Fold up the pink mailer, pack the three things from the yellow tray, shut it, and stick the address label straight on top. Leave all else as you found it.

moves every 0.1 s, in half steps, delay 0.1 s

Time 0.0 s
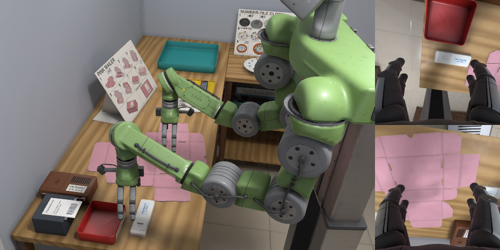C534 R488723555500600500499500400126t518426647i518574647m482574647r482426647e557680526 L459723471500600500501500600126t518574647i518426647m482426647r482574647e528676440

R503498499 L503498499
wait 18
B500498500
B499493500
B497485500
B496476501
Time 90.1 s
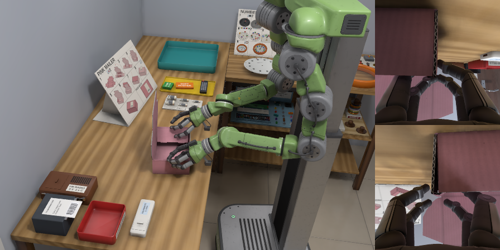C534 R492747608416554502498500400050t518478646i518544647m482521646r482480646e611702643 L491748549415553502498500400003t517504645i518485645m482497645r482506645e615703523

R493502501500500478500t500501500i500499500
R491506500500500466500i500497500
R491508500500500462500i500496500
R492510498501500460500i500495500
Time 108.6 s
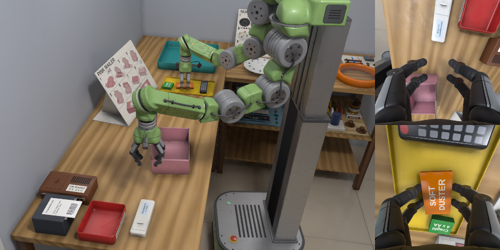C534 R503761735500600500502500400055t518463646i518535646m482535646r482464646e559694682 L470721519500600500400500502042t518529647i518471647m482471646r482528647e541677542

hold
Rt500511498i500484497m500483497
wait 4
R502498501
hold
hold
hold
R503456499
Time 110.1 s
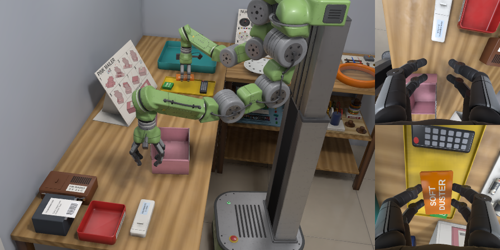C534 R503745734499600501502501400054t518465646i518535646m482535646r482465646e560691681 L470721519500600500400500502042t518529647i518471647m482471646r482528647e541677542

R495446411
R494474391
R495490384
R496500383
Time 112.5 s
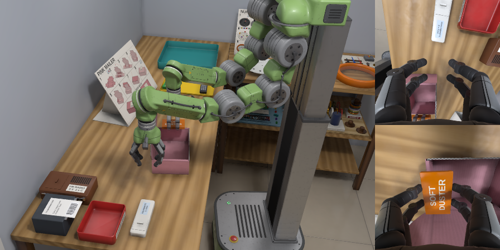C534 R490737598500600501500501400054t518465646i518535646m482535646r482465646e555692638 L470721518500600500400500502042t518529647i518471647m482471646r482528647e541677542

R488538424
R496560457
R499572486
R502580501
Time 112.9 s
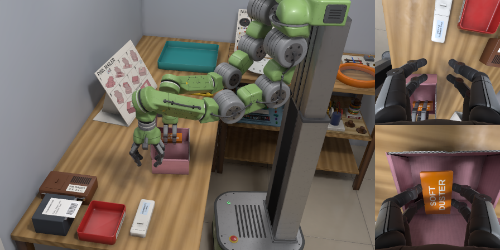C534 R488746585501600501500501400054t518465646i518535646m482535646r482465646e549691630 L470721518500600500400500502042t518529647i518471647m482471646r482528647e541677542

R500578504
R501562503
R501540503
R501518503
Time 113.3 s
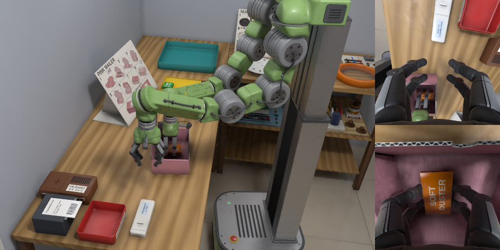C534 R488760585500600501500501400054t518465646i518535646m482535646r482465646e550695630 L470721518500600500400500502042t518529647i518471647m482471646r482528647e541677543

hold
hold
hold
hold
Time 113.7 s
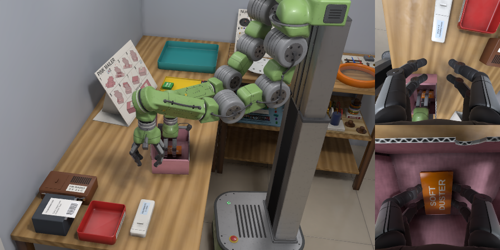C534 R488761585500600500500500400054t518465646i518535646m482535646r482465646e550695630 L470721518500600500400500502042t518529647i518471647m482471646r482528647e541677542

R501500503
R500500504
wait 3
Rt500506499i500492499m500491499r500509498
Rt500499500i500499500m500499500r500500501
Ri500501500m500501500r500499500
Rt500499500i500502500m500502500r500499500
Rt500498500i500502500m500502500r500498500
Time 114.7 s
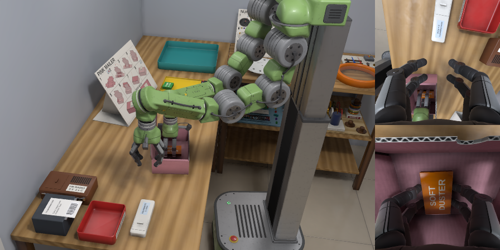C534 R487761585500600500500500400058t518463646i518536646m482537646r482463647e550695631 L470721518500600500400500502042t518529647i518471647m482471646r482528647e541677542

Rt500498500i500502500m500502500r500498500
Rt500493500i500508500m500508500r500492500
Rt500494500i500510500m500509500r500491500
Ri500510500m500510500r500491500
Ri500507500m500507500r500493500
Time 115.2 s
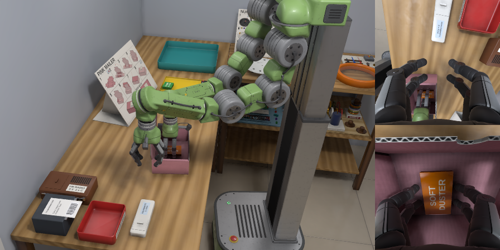C534 R487761585500600500500500400072t518456646i518544646m482543646r482456647e550695631 L470721518500600500400500502042t518529647i518471647m482471646r482528647e541677542

hold
hold
R502478501i500501500m500501500r500499499
R502444501i500499500m500500501r500501499
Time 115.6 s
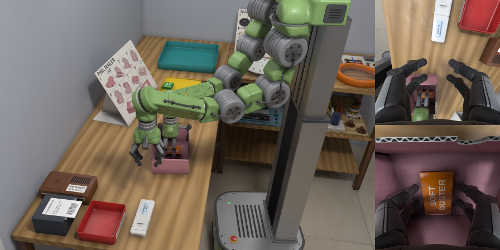C534 R488761585500600500500500400077t518455646i518548646m482548646r482452647e550695631 L470721518500600500400500502042t518529647i518471647m482471646r482528647e541677542

R502414501i500497500m500497500r500503500
R502404501i500496500m500496500r500503500
R504414518500498500500r500503501
R509432548501492498500
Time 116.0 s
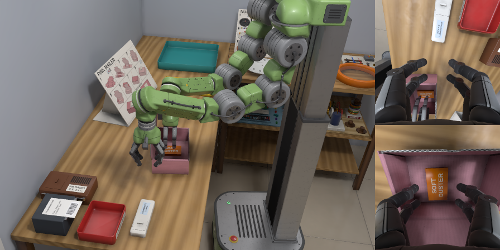C534 R487745585499600500500500400074t518455646i518546646m482546647r482454646e550693631 L470721518500600500400500502042t518529647i518471647m482471646r482528647e541677542

R514456580501488498500
R518476602501484498500
R520492612501482498500
R521496615501482498500
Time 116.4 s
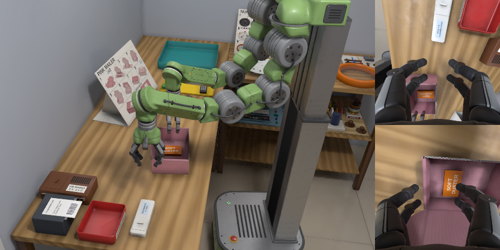C534 R490737602500600500509500400073t518455646i518545646m482545647r482455647e554693638 L470721518500600500400500502042t518529647i518471647m482471646r482528647e541677542

R519496614502482501500
R516496615502480501500
R512498615503478499500
R506498614503476499500
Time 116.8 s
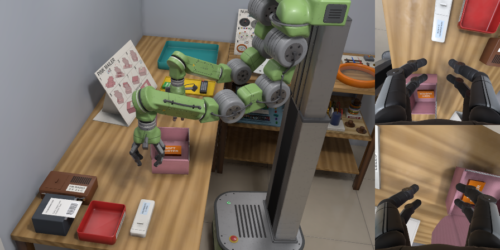C534 R494736621499600499521499402073t518455646i518545646m482545647r482455647e563695648 L470721518500600500400500502042t518529647i518471647m482471646r482528647e541677542

R500498615503472499500
R495498617503470499500
R489498614503468499500
R486500612502468501500
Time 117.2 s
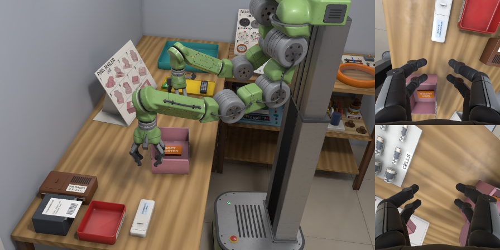C534 R493736647500600500541500409073t518455646i518545646m482545647r482455647e568694654 L470721518500600500400500502042t518529647i518471647m482471646r482528647e541677542

R485500614502466501500
R486500612503466499500
R486498612503466499500
R486498612502468501500
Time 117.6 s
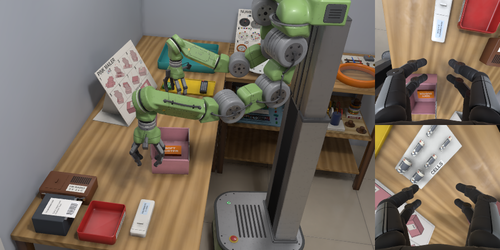C534 R490736670500600500562500421073t518455646i518545646m482545647r482455647e565692659 L470721518500600500400500502042t518529647i518471647m482471646r482528647e541677542

R485498614502468501500
R484498611502466501500
R484498611502466501500
R484498611502466501500
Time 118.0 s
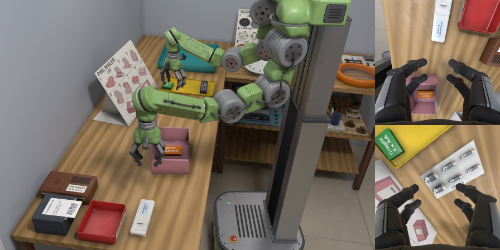C534 R487736693500600500579500438073t518455646i518545646m482545647r482455647e559688666 L470721518500600500400500502042t518529647i518471647m482471646r482528647e541677542

R486498612502468501500
R486498612502468501500
R484500611502466501500
R485506610502466501500e458460559 Le498502499
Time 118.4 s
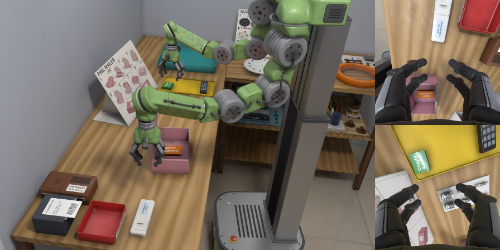C534 R484736716500600500591500458073t518455646i518545646m482545647r482455647e551684676 L470721519500600500400500502042t518529647i518471647m482471646r482528647e541677542

R487528593502472501500
R492564562502482501500
R498570530502490501500
R500540509
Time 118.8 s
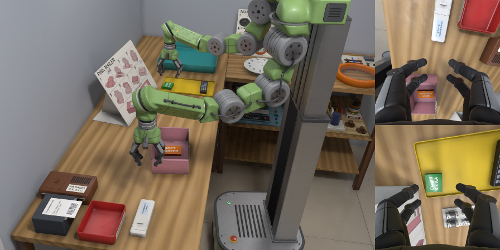C534 R482745732501600499597499475073t518455646i518545646m482545647r482455647e544679687 L470721519500600500400500502042t518529647i518471647m482471646r482528647e541677542

R500508500
hold
hold
hold
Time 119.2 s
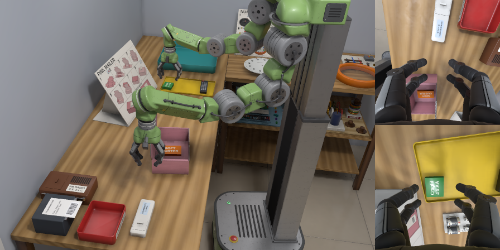C534 R482747733500600500597500475073t518455646i518545646m482545647r482455647e544680687 L470721519500600500400500502042t518529647i518471647m482471646r482528647e541677542

R501500498
R502500496
hold
hold
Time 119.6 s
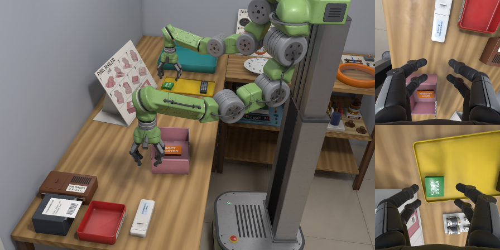C534 R482748733500600500597500475073t518455646i518545646m482545647r482455647e544680687 L470721519500600500400500502042t518529647i518471647m482471646r482528647e541677542

hold
R501524498
R499550497
R503558495
R509544496
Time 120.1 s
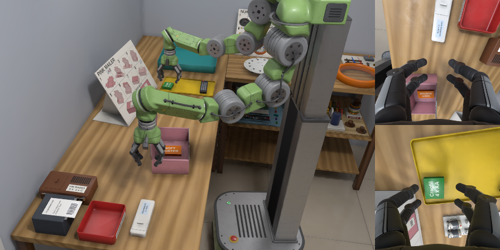C534 R482753732501600500597499475073t518455646i518545646m482545647r482455647e543682687 L470721519500600500400500502042t518529647i518471647m482471646r482528647e541677542

R522526493
R527510492
R524506492
R518512496
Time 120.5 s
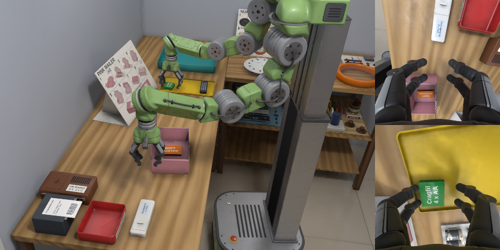C534 R484759732500600500597500475073t518455646i518545646m482545647r482455647e546685686 L470721519500600500400500502042t518529647i518471647m482471646r482528647e541677542

R510510498
hold
hold
hold
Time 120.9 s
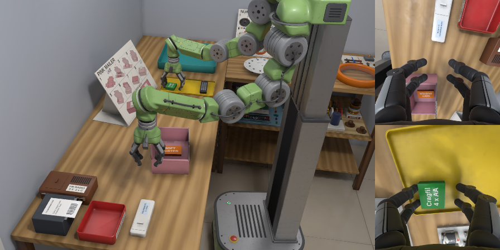C534 R486761731500600500597500475073t518455646i518545646m482545647r482456647e548686685 L470721519500600500400500502042t518529647i518471647m482471646r482528647e541677542

Rt500503500i500497500m500497500r500502500
Rt500505500i500495500m500495500r500505500
Rt500505500i500495500m500495500
Rt500505500i500495500m500495500r500505500
Rt500505500i500495500m500495500r500505500
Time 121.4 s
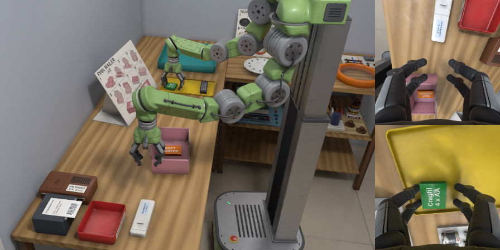C534 R486761731500600500597500475065t518459646i518541646m482541647r482459647e548686685 L470721519500600500400500502042t518529647i518471647m482471646r482528647e541677542

Rt500505500i500495500m500495500r500505500
Rt500505500i500495500m500495500r500505500
Rt500504500i500495500m500495500r500505500
Rt500504500i500495500m500495500r500505500
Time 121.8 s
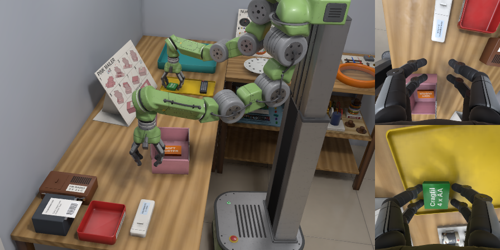C534 R486761731500600500597500475054t518465646i518535646m482536647r482463647e548686685 L470721519500600500400500502042t518529647i518471647m482471646r482528647e541677542

Rt500504500i500495500m500495500r500505500
Rt500499500i500501500m500495500r500501500
Rt500502499i500496499m500496499r500504499
Rt500507499i500489498m500490498r500511498
Rt500512498i500483496m500485496r500518496
Rt500512498i500483496m500484496r500519496
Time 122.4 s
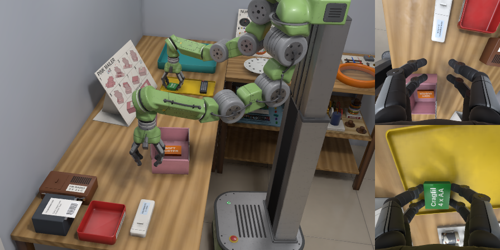C534 R486761731500600500597500475048t518468646i518532646m482531647r482466647e548686685 L470721519500600500400500502042t518529647i518471647m482471646r482528647e541677542

Rm500484496r500518496
Ri500483496
Rm500483496
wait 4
R503456499
R502414496
R502390488500498500500
R506396472500498500500
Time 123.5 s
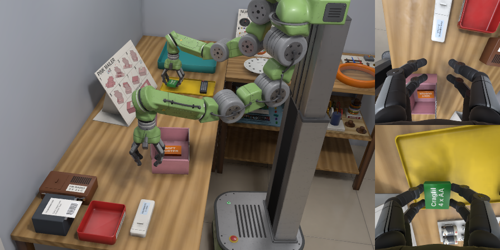C534 R486753731500600500597500475047t518469646i518532646m482530646r482468647e548685684 L470721519500600500400500502042t518529647i518471647m482471646r482528647e541677542

R508418441500496500500
R511446411500494500500
R512474391498494499500
R514490383498494499500
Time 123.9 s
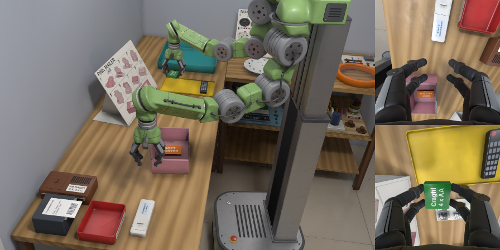C534 R488737720499600501598501478047t518469646i518532646m482530646r482468647e553683678 L470721519500600500400500502042t518529647i518471647m482471646r482528647e541677542

R514498383499494497500
R513500380499494497500
R512498382498494499500
R514500383497492501500
